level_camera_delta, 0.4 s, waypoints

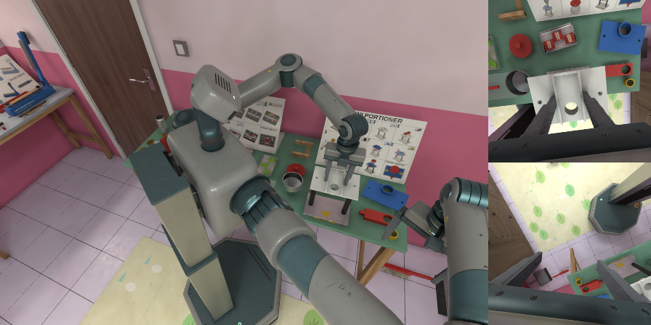R 391 670 267, 0 100 0, -56 0 83, 128. L 306 770 612, 0 100 0, 93 0 -36, 61. Base. Camera 987, -5 73 69, 100 7 0

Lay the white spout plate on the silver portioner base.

R500500500500500500500 L499512500500500500490 B500500500
